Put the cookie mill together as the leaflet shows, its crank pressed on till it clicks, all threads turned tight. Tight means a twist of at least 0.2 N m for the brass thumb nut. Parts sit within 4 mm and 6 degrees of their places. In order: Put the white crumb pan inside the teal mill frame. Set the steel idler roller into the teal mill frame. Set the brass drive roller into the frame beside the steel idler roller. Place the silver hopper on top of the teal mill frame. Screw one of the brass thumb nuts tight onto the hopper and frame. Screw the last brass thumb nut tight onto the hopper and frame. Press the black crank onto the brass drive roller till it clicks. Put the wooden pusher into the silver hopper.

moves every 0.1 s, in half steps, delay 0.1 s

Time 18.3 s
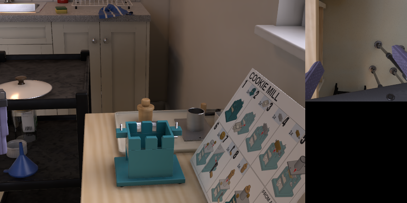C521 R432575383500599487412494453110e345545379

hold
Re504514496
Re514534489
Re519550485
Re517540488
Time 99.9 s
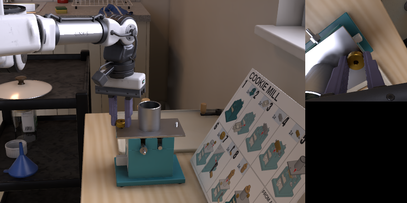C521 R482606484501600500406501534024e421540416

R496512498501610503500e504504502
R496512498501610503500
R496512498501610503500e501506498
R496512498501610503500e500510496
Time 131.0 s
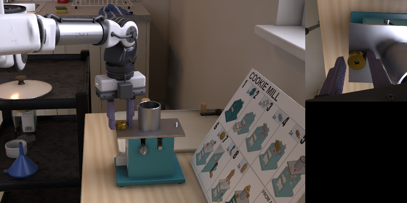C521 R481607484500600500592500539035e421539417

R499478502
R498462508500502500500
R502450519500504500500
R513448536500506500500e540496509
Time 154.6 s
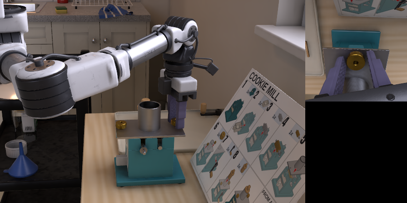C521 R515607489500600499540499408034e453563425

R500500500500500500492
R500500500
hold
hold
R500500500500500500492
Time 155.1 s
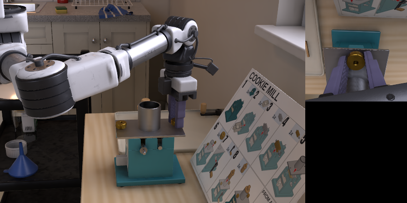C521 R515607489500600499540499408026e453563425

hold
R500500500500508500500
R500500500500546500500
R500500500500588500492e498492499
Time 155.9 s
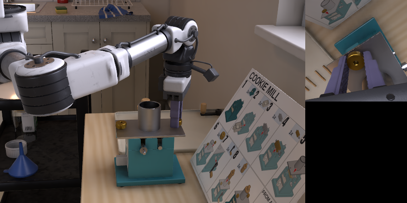C521 R516607489500600499467499406025e453561424

R501500498498614499500
R499500497500612500500e497482501
R499498497500612500500
R499498497500612500500e497482501
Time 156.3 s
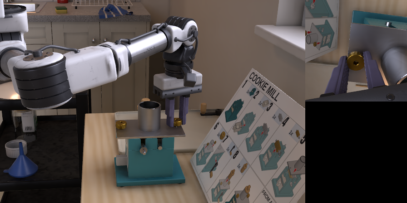C521 R516607489500600500408500462024e453558424

R499498497499612502500
R499498497499612502500e497478501
R497498496499614502500
R497498496500614500500e494482499
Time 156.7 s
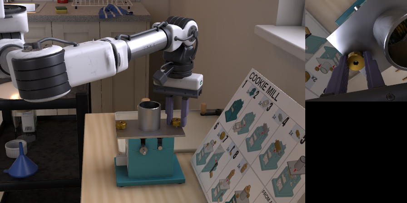C521 R516607489500600499410500543024e452555425

R496498498500612500500
R496498498499612502500e498476504
R496498498499612502500
R496498498500612500500e495476502
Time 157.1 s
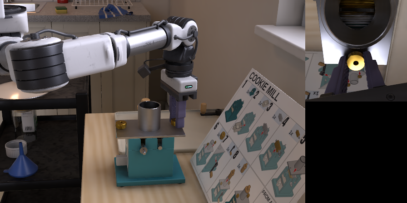C521 R516607489501600499472501596024e452551425

R496498498502612501500e496472504
R496498498502612501500
R496498500500612500500e496474504
R497498501500614500500
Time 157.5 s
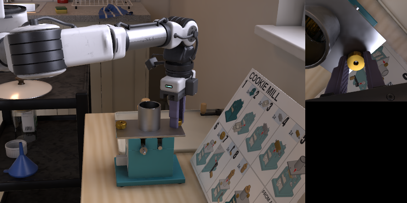C521 R516607489500600499552501585024e451546426

R497498501502612501500e496470507
R497498501502612501500
R497498501500612500500
R499498502500604500510e495470509
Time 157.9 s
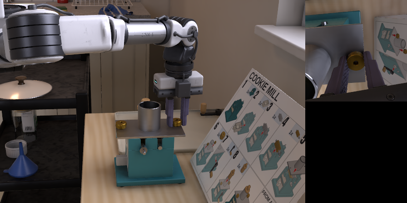C521 R516607489500600499598500518024e450540427

R499498502500566500500
R499498502500524500500
R500498500500504500500
R500498500
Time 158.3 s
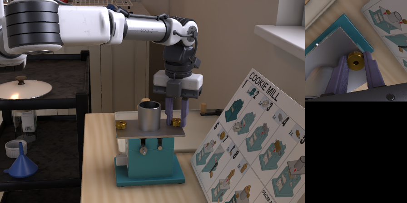C521 R516607489500600499595500468030e449536428

hold
R500500500500492500500
R500500500500452500500
R500500500500412500500e504524493
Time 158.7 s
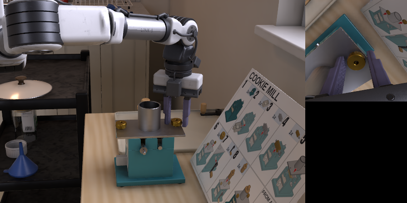C521 R516607489500600499595500470034e450536428

R500500500500392500500
R500500500500388500500e504528493
R500500500500388500500
R500500500500388500500e504524496
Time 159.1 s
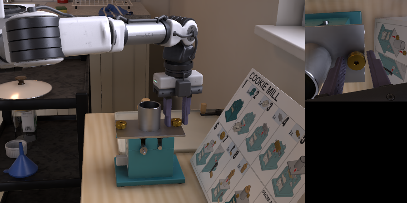C521 R516606489500600499591500542034e450542426

R500502500500388500500
R500500500500386500500e505522498
R500500500499386502500
R500500500498388499500e504522497
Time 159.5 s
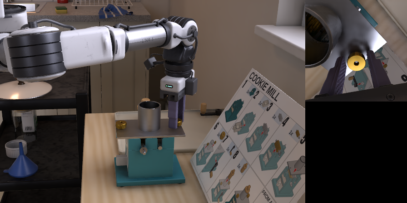C521 R516607489500600500530500595034e451547425

R500500500500388500500
R500500500500388500500e504516500
R500502500500388500500
R500500500500388500500e503516499
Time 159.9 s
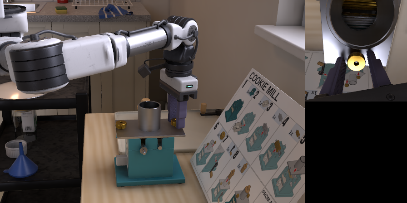C521 R516607489500600499449500586034e452552425

R500500500500388500500
R500500500498388499500e503516499
R499500502500388500500e501512498
R500500500500388500500
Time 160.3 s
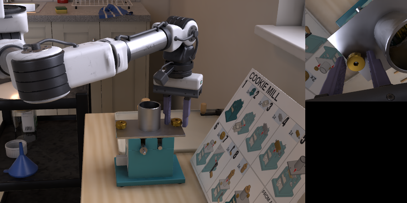C521 R516607489500600499402500520034e452556424

R500500500500388500500e504512502
R500500500500386500500
R500500500500386500500e504510502
R500500500500388500500
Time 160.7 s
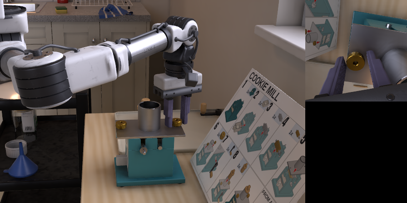C521 R516606489500600499420499440034e453559424

R500500500500388500500e504510502
R500500500500388500500
R500500500500388500500e502508501
R500500500500396500500
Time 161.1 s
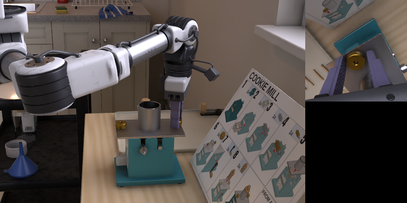C521 R516606489499600499491499400034e453562425

R500500500500434500500
hold
hold
hold
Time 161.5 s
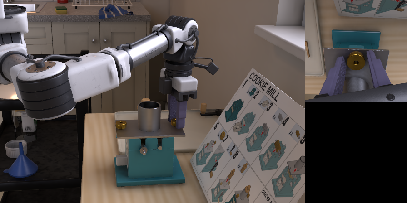C521 R516606489500600499540499408034e454563425

R500500500500500500492
hold
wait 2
R500500500500500500492
R500500500500500500492
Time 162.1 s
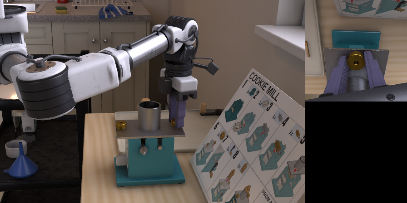C521 R516606489500600499540499408026e454563425

hold
hold
R500500500500526500492
R500500500500570500500e498492499
R500500500500600500500
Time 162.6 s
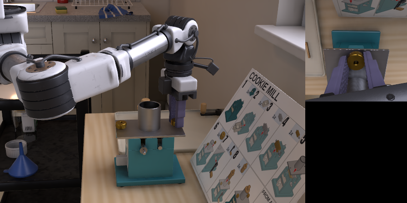C521 R516606489500600499533499406025e454563425

R500500500500610500500e496486498
R500500500500612500500
R500500500500612500500e496488498
R500500500500612500500
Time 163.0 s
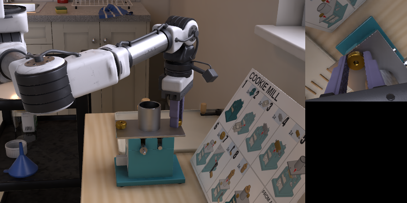C521 R516607489499600499457499410025e453561425

R501500498498614499500e495482497
R501500498498614499500
R498500499500612500500e497482501
R498500499500612500500
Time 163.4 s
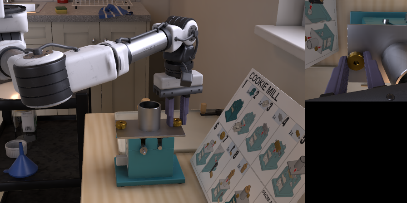C521 R516607489500600499404500472024e453558424

R498500499500612500500e497482501
R498500499500612500500
R498500499500612500500e496482500
R498500499500612500500
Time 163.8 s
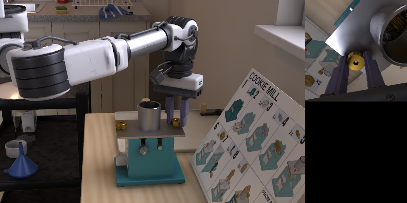C521 R516607489500600499415501552024e452555424

R498500499500612500500e498478504
R498500499500614500500
R498500499500614500500e496476503
R498500499500612500500
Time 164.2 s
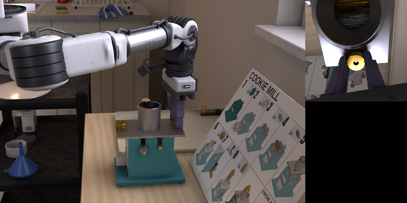C521 R516607489500600499482501598024e452551425

R498500499500612500500e495476502
R498500499500612500500
R498500499500612500500e496472504
R498500499500612500500
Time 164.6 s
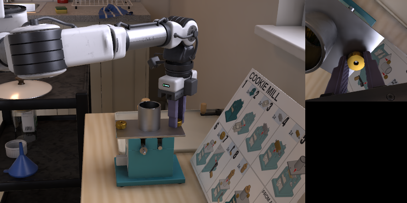C521 R516607489500600499561501579024e451546426

R498500499500612500500e495470506
R498500499500612500500
R498500499500614500500e494468508
R498500499500588500510
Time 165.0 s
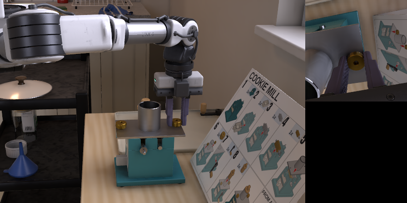C521 R516607489500600499600500508024e450540427

R498498499500542500500
R500498500500512500500
hold
R500500500500474500500
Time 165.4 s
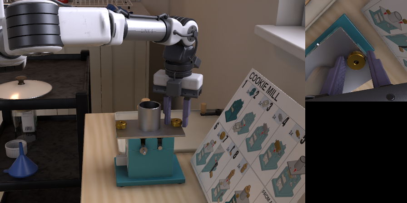C521 R516607489500600499595500468034e450536428

R500500500500428500500e501518494
R500500500500398500500
R500502500500390500500e504528493
R500502500500388500500
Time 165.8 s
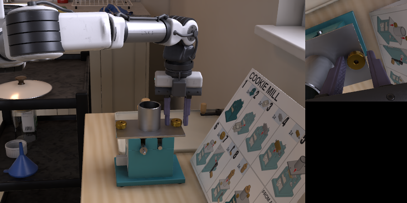C521 R516606489500600499599500512034e450540427

R500500500500388500500e504524496
R500500500500388500500
R500500500500388500500e503524495
R499500502500386500500
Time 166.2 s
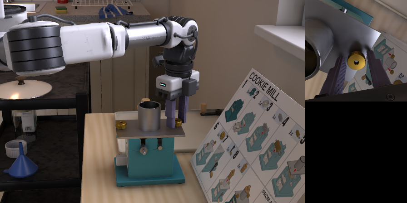C521 R516606489500600499558501581034e451546425

R500500500500386500500e504520497
R500500500500388500500
R500500500500388500500e504518500
R500502500500388500500
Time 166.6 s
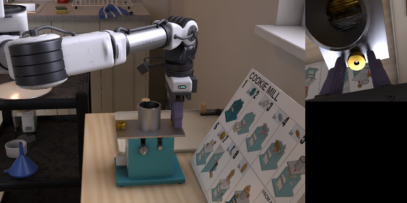C521 R516606489500600499478501598034e451551425

R500500500498388499500e504518500
R500500500498388499500
R500500500500388500500e501512498
R500500500500388500500
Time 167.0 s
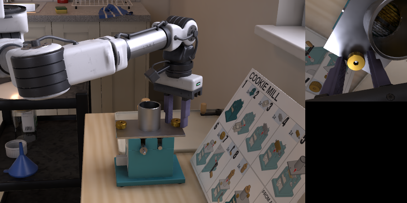C521 R516607489500600499413501549034e452555424

R500500500500388500500e501516498
R500500500500388500500
R500500500500388500500e504510502
R500500500500388500500
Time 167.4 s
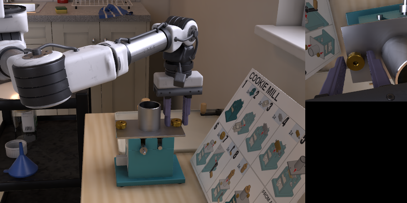C521 R516606489500600499405500469034e453559424

R500500500498386499500e504510502
R500500500500386500500
R500500500500388500500e502508501
R500500500500388500500
